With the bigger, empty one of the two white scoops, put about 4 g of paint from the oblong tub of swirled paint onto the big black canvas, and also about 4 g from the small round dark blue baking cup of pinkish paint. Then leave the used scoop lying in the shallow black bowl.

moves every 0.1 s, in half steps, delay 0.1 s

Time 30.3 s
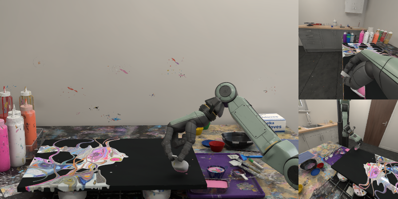C514 R523625572477581447407498537010t520541649i531570650m508570650r486551567e614623538

R506488528467500513500
R511488529467500513500
R511488531467500513500
R511490531465500513500
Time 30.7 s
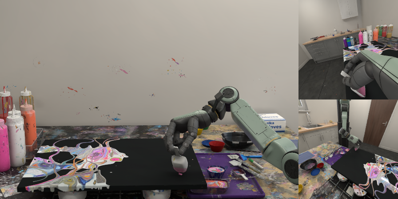C514 R524621578470562428407498537010t520541649i531570650m508570650r486551567e615621545

R513494531465500511500
R513498533467500511500
R511498533467502513500
R511500531469502511500
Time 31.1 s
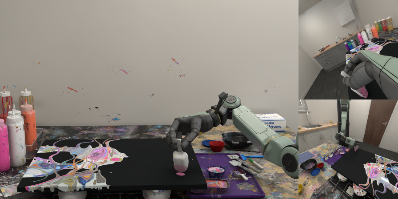C514 R526619585465538414407499538010t520541649i531570650m508570650r486551567e615619550

R510502527473500510500
R508500519479500508500
R505502510486500503500
R502502504
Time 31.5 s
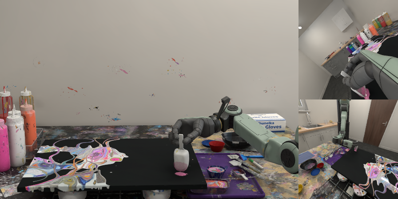C514 R528619589463521409407500538010t520541649i531570650m508570650r486551567e616618554

hold
hold
hold
hold
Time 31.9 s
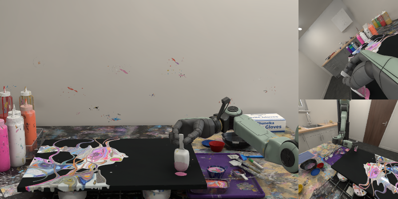C514 R528619589463521409407500538010t520541649i531570650m508570650r486551567e616618554

hold
Rt500509497
hold
hold
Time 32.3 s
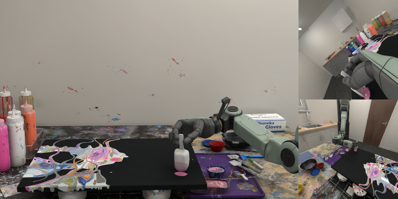C514 R528619589463521409407501538010t519541648i531570650m508570650r486551567e616618554

hold
R497496492510500497500
R496494482522500494500
R496496476529500489500
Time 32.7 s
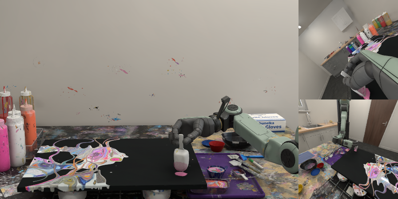C514 R528618588463529411408500538010t519541648i531570650m508571650r486551567e616619552

R498498474533500487500
R500498480533500487500
R509502487531500489500
R526506504529498489500
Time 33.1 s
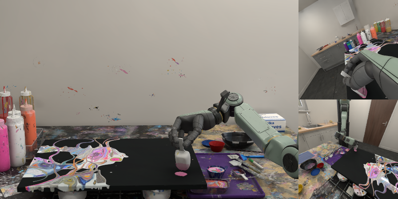C514 R528619584467553422408499538010t519541648i531570650m508571650r486551567e616620548

R548508522525498490500
R568508542523498492500
R577510554521500492500
R575508556517500492500
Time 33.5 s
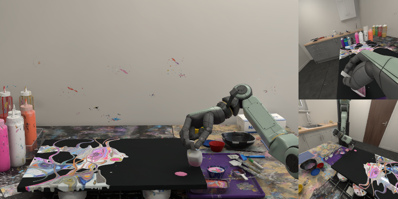C514 R542622592471569433407498538010t519541648i531570650m508571650r486551567e620620550

R567510550512498495500
R556516545
R544524538
R532528527
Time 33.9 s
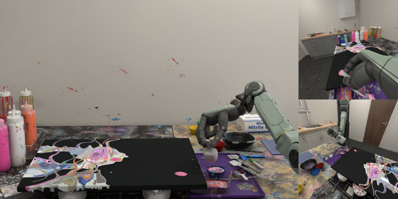C514 R555626603473572437407498537010t519541648i531570650m508571650r486551567e623619554

R524526520
R513516511
hold
hold
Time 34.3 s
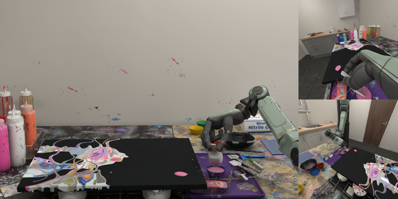C514 R558630605473572437407498537010t519541648i531570650m508571650r486551567e624619555

hold
hold
hold
Rt502509498m499495498
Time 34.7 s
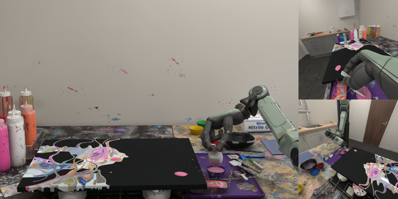C514 R558630605473573437407498537010t519541648i531570650m508571650r486551567e624619555

hold
hold
hold
hold
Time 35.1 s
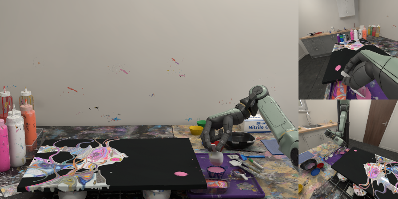C514 R558630605473573437407498537010t520541649i531570650m508570650r486551567e624619555

hold
hold
hold
hold
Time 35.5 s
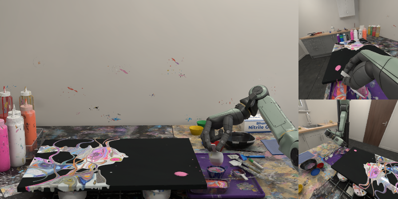C514 R558630605473573437407498537010t520541649i531570650m508570650r486551567e624619555

hold
R498508500502500498500
R498518500502498496500
R500526500504500496500
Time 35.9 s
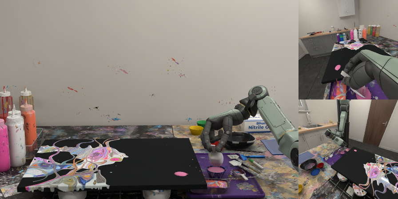C514 R558632605475573437407499536010t520541649i531570650m508570650r486551567e624619555

R500530500506502495500
R502530498506504497500
R502528500
R502520500502502500500
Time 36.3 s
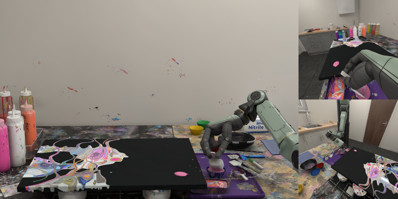C514 R558638605475576440408500538010t520541649i531570650m508570650r486551567e624620552

R500510500
hold
hold
Rt500509497i499496499
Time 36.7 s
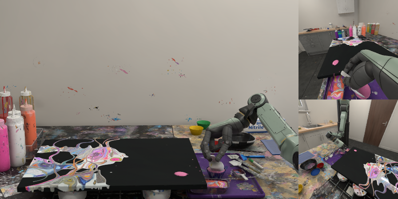C514 R558640605475576441408500539010t520541649i531570650m508570650r486551567e625621551

hold
R500500500502500498500
R500500498506500497500
R497500490514500495500
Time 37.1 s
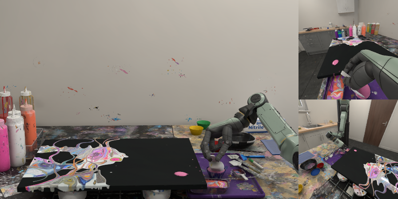C514 R558640605476578442408500539010t520541648i531570650m508570650r486551567e625621551

R493502485523500492500
R493500485523500492500
R497496488519500492500
R497490492514500495500
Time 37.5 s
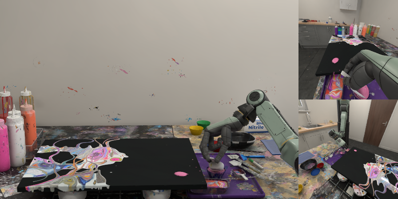C514 R557640603480587456408499539010t520541648i531570650m508570650r486551567e624623545

R498484496508500497500
R500486498
R500492500502500500500
R500496500
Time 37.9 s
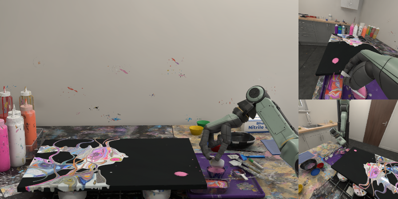C514 R557637603481589459408499539010t520541648i531570650m508570650r486551567e624623544

hold
R500498500
R500496498
R497496494504500498500
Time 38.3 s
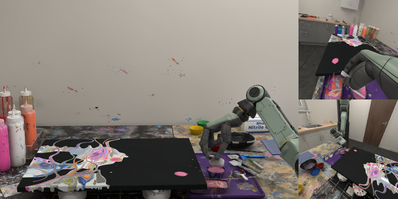C514 R557637603481590459408498539010t520541648i531570650m508570650r486551567e624623544

R497496490512500495500
R492494483519500492500
R490492475527500490500
R486482473527498492500
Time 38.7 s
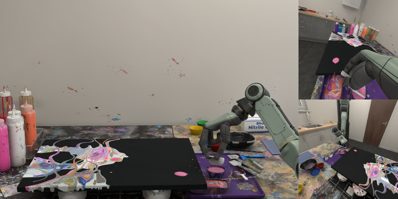C514 R556636600487595473408498539010t520541648i531570650m508570650r486551567e624624539

R482476475520498494500
R474480482512500495500
R469490489
R455494496
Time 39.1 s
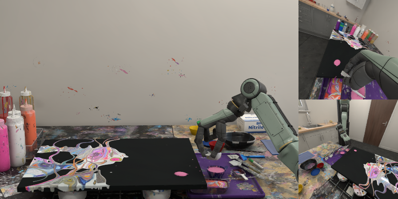C514 R551632596491598483408498538010t520541648i531570650m508570650r486551567e622625537

R442494501496500502500
R432494506494500503500
R429494510492500503500
R427492514490500505500
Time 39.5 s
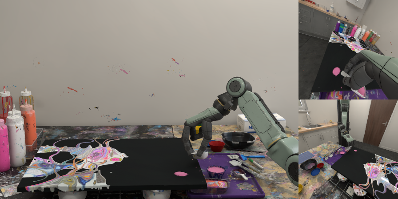C514 R536631597490597478407499538010t520541648i531570650m508570650r486551567e615622543

R431490516491500507500
R443490515491500507500
R457488514487502507500
R473486514483502508500
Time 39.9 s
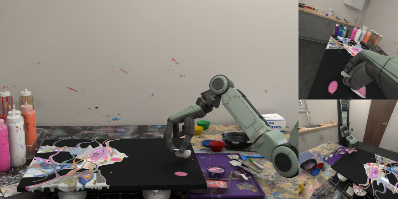C514 R523629599486594470408498538010t520541648i531570650m508570650r486551567e607618550

R485484517477500510500
R494486523471500513500
R500484526469500513500
R504484528467500513500
